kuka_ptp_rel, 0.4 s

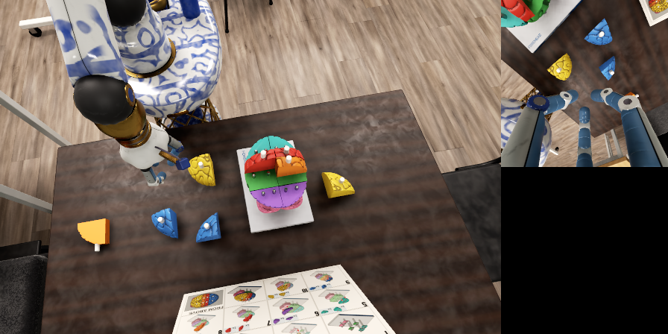R joints -24 14 -28 123 9 45 66, 416 -9 993, -2 0 -100, 25 -97 0, 24, tips 0 -20 146, 17 10 146, -18 10 147. Torso joints 573. Base. Camera 708 127 1566, -38 8 -92, 28 96 -3

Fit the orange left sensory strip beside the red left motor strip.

PTP_REL {A1 0.24, A2 -0.10, A3 -0.06, A4 0.09, A5 0.09, A6 -0.01, A7 -0.38}
GRIP(24.4)
SET_base({forward -2.3, left -6.7, turn_left -0.36})
